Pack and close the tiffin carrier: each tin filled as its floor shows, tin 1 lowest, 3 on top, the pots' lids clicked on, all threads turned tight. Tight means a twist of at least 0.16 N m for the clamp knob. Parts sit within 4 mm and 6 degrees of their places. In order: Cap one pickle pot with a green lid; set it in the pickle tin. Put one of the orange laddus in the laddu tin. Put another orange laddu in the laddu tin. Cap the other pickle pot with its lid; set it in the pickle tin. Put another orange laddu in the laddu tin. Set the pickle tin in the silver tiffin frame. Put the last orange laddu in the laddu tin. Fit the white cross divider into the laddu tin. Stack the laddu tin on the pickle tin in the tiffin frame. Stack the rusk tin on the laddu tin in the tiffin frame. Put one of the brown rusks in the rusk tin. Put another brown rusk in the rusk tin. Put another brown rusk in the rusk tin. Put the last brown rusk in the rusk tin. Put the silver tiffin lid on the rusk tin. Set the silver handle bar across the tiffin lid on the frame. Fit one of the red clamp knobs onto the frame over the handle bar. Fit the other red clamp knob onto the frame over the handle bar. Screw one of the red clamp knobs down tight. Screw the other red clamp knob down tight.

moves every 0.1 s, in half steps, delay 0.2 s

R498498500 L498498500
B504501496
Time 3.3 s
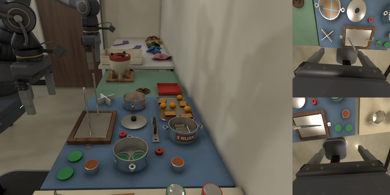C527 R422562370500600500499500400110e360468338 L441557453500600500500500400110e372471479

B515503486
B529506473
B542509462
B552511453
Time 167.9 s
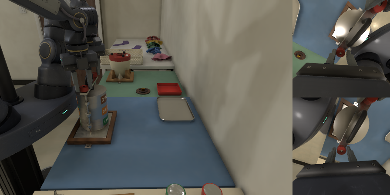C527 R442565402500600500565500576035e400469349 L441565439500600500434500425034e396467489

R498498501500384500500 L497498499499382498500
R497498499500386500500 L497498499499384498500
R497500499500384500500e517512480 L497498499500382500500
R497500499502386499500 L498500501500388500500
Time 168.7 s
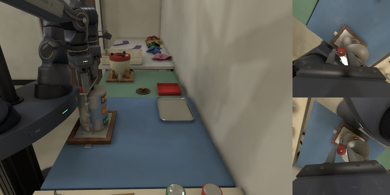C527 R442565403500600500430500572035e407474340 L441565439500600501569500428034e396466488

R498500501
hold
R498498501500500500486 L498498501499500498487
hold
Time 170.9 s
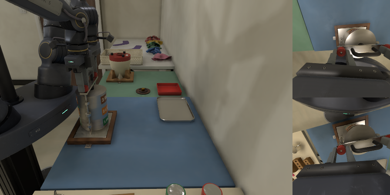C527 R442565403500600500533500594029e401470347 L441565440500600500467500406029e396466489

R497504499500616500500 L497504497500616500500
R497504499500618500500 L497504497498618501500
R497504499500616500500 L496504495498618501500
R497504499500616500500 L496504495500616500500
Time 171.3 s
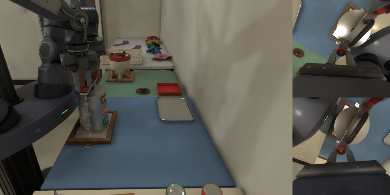C527 R442565403500600500593500537029e398467352 L442565440500600500407500463029e396467490

R497504499500618500500e483490531 L496504495498618501500
R497504499502618499500 L494504496498618501500
R497504499502616499500 L494504496498616501500
R497504499500616500500 L494504496501616502500
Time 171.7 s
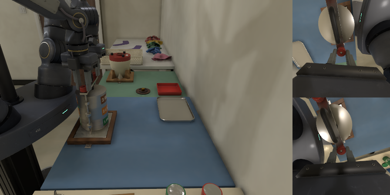C527 R442565403500600500584500445029e394465357 L442565440500600500416500555029e397467490

R497504499500612500500 L494504496501612502500
R497504499500594500500 L494504496498594501500
R497504499500568500500 L492504496498568501500
R497504499500538500500 L493504498499538503500
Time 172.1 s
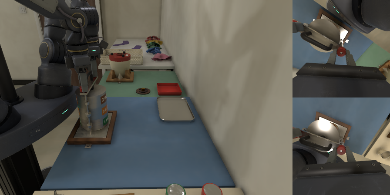C527 R443565403500600500532500405029e391464362 L442565440500600500468500595029e398467491

R497504499502514499500
hold
hold
R497498499 L497498499500500500500
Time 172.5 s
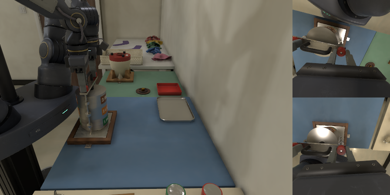C527 R443565403500600500516500401029e390464362 L442565440500600500484500599029e398467491

R497498499500500500500
hold
hold
R497500499500500500510 L497498499500500500510
R497500499500500500506 L497498499500500500506
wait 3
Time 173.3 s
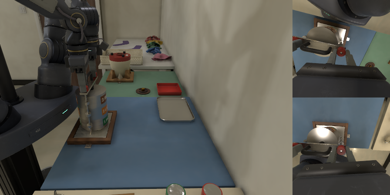C527 R442565402500600500516500401039e390464363 L442565440500600500484500599031e398467491

hold
hold
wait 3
R498498501500498500500 L497500499500498500500
R497500499500478500500 L496502499500478500500
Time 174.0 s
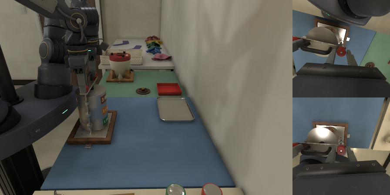C527 R442565403500600500516500401035e390464363 L442565440500600500484500599035e398467491

R497504499500450500500 L496504499500450500500
R497504499500420500500 L496504499500420500500
R498502501500398500500 L497502499500398500500
R497500499500390500500 L497498499500390500500
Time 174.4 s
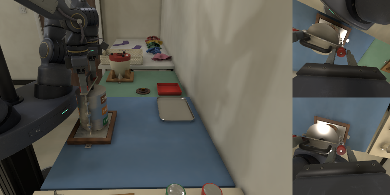C527 R442566403500600500549500413035e392464360 L441565440500600500451500587035e398467490

R497498499500384500500 L497498499500384500500
R497498499500384500500 L497498499502384499500
R500498500499386498500 L497500499502384499500
R500500500499384498500 L498500501500384500500
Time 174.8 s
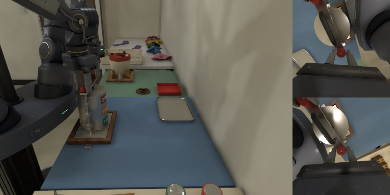C527 R442566403500600500597500476035e396466355 L441565439500600500403500524035e397467490

R497500499500386500500 L498500501500386500500
R497500499500386500500 L497498499500386500500
R497498499500386500500 L497498499500386500500
R498498501500384500500 L498498501500384500500
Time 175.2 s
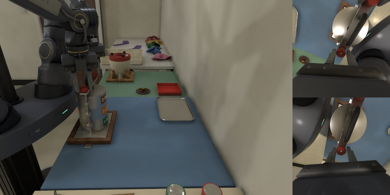C527 R442566402500600500582500557035e399468350 L441566439500600500418500443035e397466489

R498500501500386500500e515510482 L498500501500386500500
R497500499500386500500 L499500498500386500500
R497498499500384500500 L497498499500384500500
R497500499500386500500 L497498499500386500500
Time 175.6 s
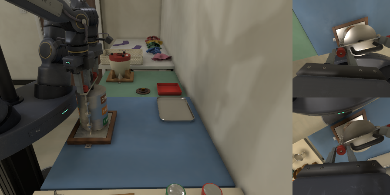C527 R442566403500600500511500599035e403471346 L441566440500600500489500401035e397466489

R498500501500388500500 L498498501500386500500
R498498501502404499500 L498500501500404500500
R497498499502428499500 L497500499500428500500
R497500499499460498500 L497500499500458500500
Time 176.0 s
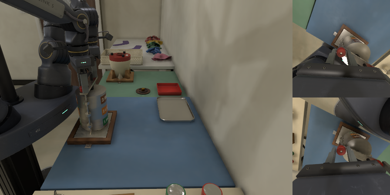C527 R442566403500600500437500577035e408475341 L441565440500600500563500423035e396466488

R498500501499486498500
L498498501
hold
R497498499500500500486 L497498499500500500486
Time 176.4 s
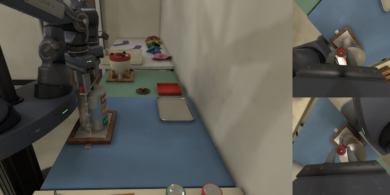C527 R442566403500600500424500564035e408475339 L441565439500600500576500436035e396466488

hold
hold
hold
hold
hold
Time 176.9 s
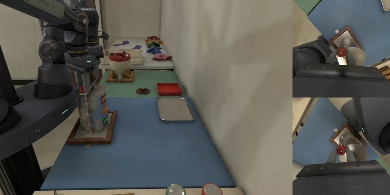C527 R442566402500600500423500564029e408475339 L441565439499600500577500436029e396466488

R498500501500530500500 L498498501499528498500
R498500501501562502500 L498498501501560497500
R498500501501588502500 L498498501501588497500
R500500500500604500500 L498498501500606500500
R500500500500614500500 L498498501500614500500
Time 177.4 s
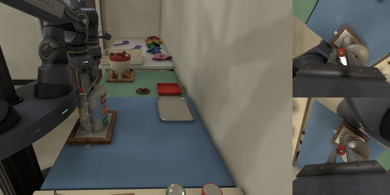C527 R442566403500600500454500589029e406473342 L441565439500600500547500412029e396466489

R500500500500614500500 L497498499500614500500
R500500500500614500500 L497498499500616500500
R500500500500614500500 L499498498500614500500
R500500500500616500500 L499498498500614500500
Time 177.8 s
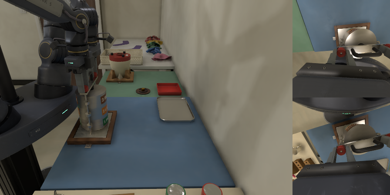C527 R442566403499600500535500594029e402470347 L441565440500600500465500406029e397466489

R500500500500614500500 L497498499500616500500
R500500500500616500500 L497498499500618500500
R499500498500614500500e480488530 L497498497500614500500
R497500499500614500500 L497498497500614500500
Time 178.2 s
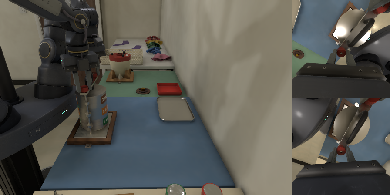C527 R442566403500600500593500536029e399468351 L441566440500600500407500464029e397466490

R498500501498614501500 L497498499500614500500
R498500501498616501500 L497498499500616500500
R498500501500616500500 L497498499500616500500
R498500501500614500500 L497498499500614500500
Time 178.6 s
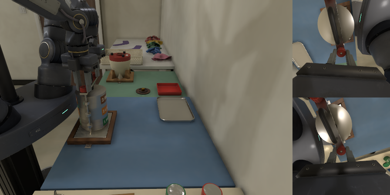C527 R443566403500600500588500453028e395465357 L442566440500600500411500546029e397467490

R498500501500610500500 L497498499500612500500
R498500501500590500500 L497498499500590500500
R498500501500568500500 L497498499500568500500
R498500501500538500500 L496498499500538500500
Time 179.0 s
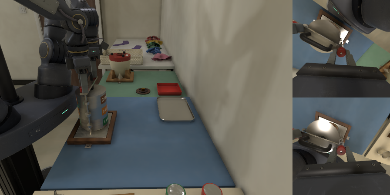C527 R443566402500600500531500405028e392464362 L442566440500600500468500595029e398467491

hold
hold
R498500501502498499510 L496498499500500500510
R496500501501498497506 L496498499500500500506
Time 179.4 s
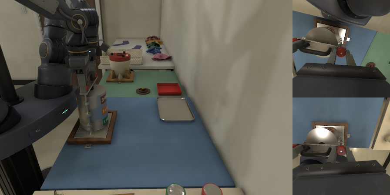C527 R443566402499600500515500401028e391464363 L442566440500600500485500599029e398467491

hold
hold
hold
R497500499500494500500 L497498499500494500500
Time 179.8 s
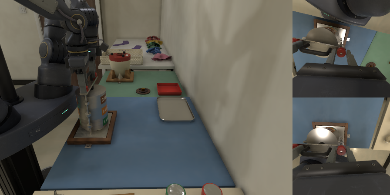C527 R442566403500600500515500401035e391464363 L441566440500600500485500599035e398467491

R497500499500470500500 L497498499500470500500
R497498499500442500500 L497498499500442500500
R499498498500414500500 L497500499500414500500
R499500498500396500500 L498500501502396499500
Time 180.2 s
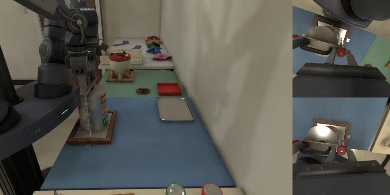C527 R442566403500600500536500407034e392464361 L441565439500600500464500593035e397467491

R497500499500386500500 L500500500502386499500
R497498499500384500500 L499498498500384500500
R498498501499384498500 L497498499500382500500
R498500501499386498500e512506484 L497498499500386500500
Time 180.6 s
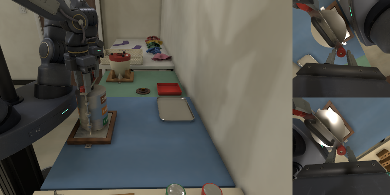C527 R442566403500600500596500470034e395466356 L441565439500600500405500530035e398467490

R497500499500384500500 L498500501500384500500
R497500499500384500500 L498500501499384498500
R498498501500384500500 L497498499500384500500
R497498499499386498500 L497498499500384500500
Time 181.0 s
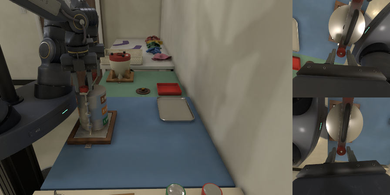C527 R442566403500600500585500553034e398468351 L441566439500600500415500448035e397466490

R499498498499386498500 L498500501500386500500
R497500499500386500500 L498500501500386500500
R498500501500384500500 L497498499500384500500
R498500501500386500500 L497498499500386500500
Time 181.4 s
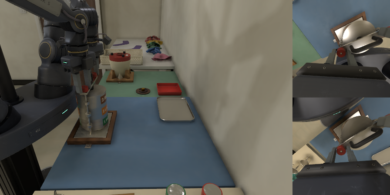C527 R442566403500600500527500596034e403470346 L441566440500600500473500404035e397466489

R498498501500388500500 L498498501500386500500
R497498499500390500500 L498500501500390500500
R497498499499408498500 L497500499499408498500
R497500499499432498500 L497500499502432499500
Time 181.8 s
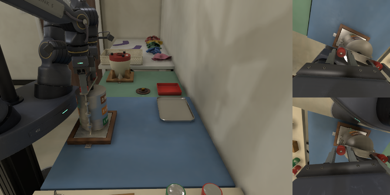C527 R442566403500600500440500580034e407474341 L441566440500600500559500420035e396466489

R498500501500464500500 L497498499500464500500
L497498499500488500500
L498498501
R498498501500500500500
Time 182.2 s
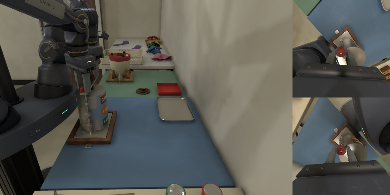C527 R442566403500600500423500564034e409476339 L441565439500600500577500436035e396466488

hold
hold
R496500499500500500487 L497500499500500500486
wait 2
R498498501
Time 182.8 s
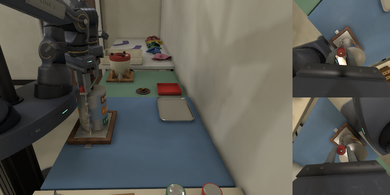C527 R442566403500600500423500564034e409476339 L441566439500600500576501436035e397466488

hold
hold
R498498501502500499490 L498498501499500498492
hold
hold
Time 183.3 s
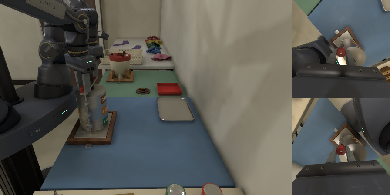C527 R442566403500600500423500564029e409476339 L441566439500600500576500436028e396466488

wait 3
R498496501
hold
hold
R498496501500528500500 L500498500500528500500
R498494501499560498500 L500498500499560498500
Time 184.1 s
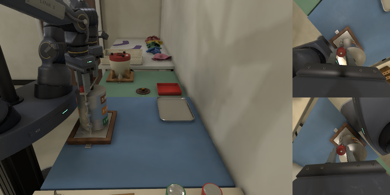C527 R442566403500600500423500564029e409476339 L441566439500600500576500436028e396466488

R498494501499588498500 L500498500497586499500
R498494501500604500500e475478527 L497498499500604500500
R500496500500612500500 L497498499500612500500
R498496501499614498500 L497498499498614501500
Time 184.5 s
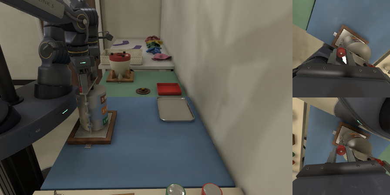C527 R442566403500600500481500598029e406473343 L441566440500600501519501402028e397466489

R498494501499612498500 L497498499498614501500
R498496501502614499500 L497498499500614500500
R498496501500616500500 L497498499500614500500
R498494501500614500500 L497498499498614501500
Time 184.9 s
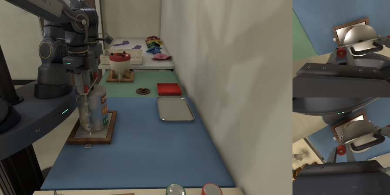C527 R443566403500600500551500586029e401469348 L441566440500600500449501414028e397466489

R498494501502612499500 L497498499498612501500
R498496501500612500500 L497498497500612500500
R496496501500612500500 L497498497500614500500
R496496501501612497500 L497498499500614500500
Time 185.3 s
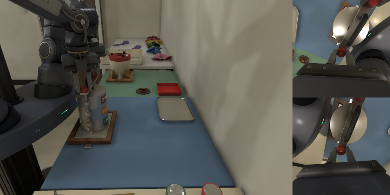C527 R443567402500600500598500520029e398467353 L442566440501600500402501479028e397466490

R496496501502614499500 L497498499500614500500
R499496503500612500500 L497498499500612500500
R499496503500614500500 L497498499500614500500
R499496503501610497500 L496498499500610500500
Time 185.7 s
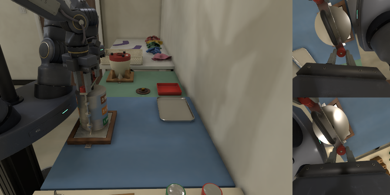C527 R442567402500600500581500442029e395465358 L442566440500600500418501558028e397467490

R498496501501592497500e480494523 L496498499500592500500
R500496500500568500500 L496498499502568499500
R497496499500538500500 L497498499502540499500
hold
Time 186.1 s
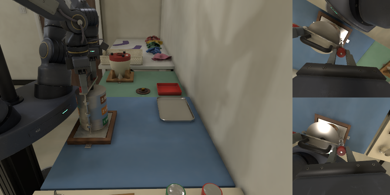C527 R443566403500600500526500403029e391464362 L442566439500600500474500597029e398467491

R496496499
R496496499500504500500
hold
hold
R496496499500504500510 L496498499500502500510
R496496499500504500506 L496498499500502500506
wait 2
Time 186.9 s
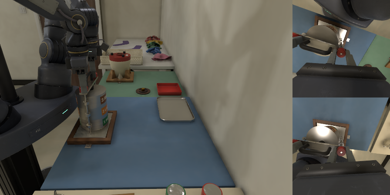C527 R443566403501600500524500403028e391464362 L442566439500600500476500597029e398467491

hold
hold
L500500500
hold
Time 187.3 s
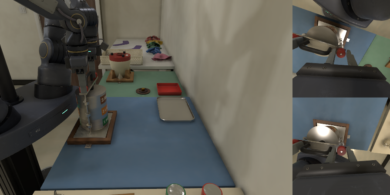C527 R442566403501600500523500403034e391464362 L441566439500600500477500597035e398467491

hold
L497498499
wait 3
R498488501 L498486501
R497476499 L498470501
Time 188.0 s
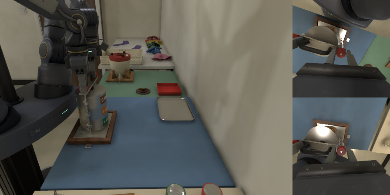C527 R442566403500600500523500403034e391464362 L441566439500600500477500597035e398467491

R497460499 L497450499
R499450498 L501438502500496500500
R504448492 L507442515500480500500
R509452482500502500500 L515454527500462500500
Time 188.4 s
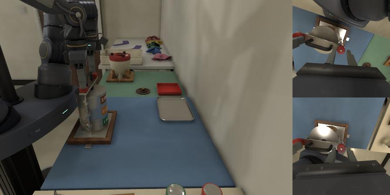C527 R443559403501600500523500403034e388463360 L442556440500600500476500597035e393468494

R519464469500506500500 L527472544500440500500
R530474455500508500500 L537484557500422500500
R544480440500510500500 L542488566500410500500
R550484427498510501500 L543490568501408502500
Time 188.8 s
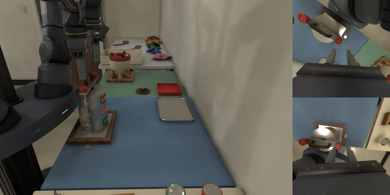C527 R448550395501600500518500402034e386463356 L448549451500600499432501573035e387469495

R553486422498512501500 L542490566501408502500
R555486421500512500500 L542490566502410499500
R551488425500512500500 L540490567502412499500
R544490433500510500500 L539490561502416499500
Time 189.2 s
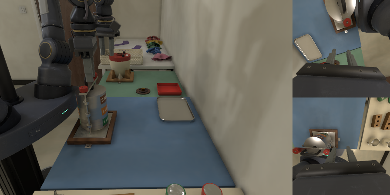C527 R460547379500600500510500401034e389464353 L458547465500600500401500515035e387468491

R534492449500508500500 L531492551502430499500
R525492460500506500500 L523494539500446500500
R516494472499504498500 L515496527500462500500
R511496482499504498500 L507496517502478499500
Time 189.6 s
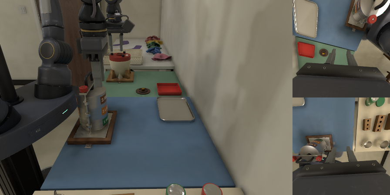C527 R467546369499600500505500400034e394466351 L464546475499600499404499470035e390466489

L502496508501490497500
R499498498
L497498499500500500500
L497500499
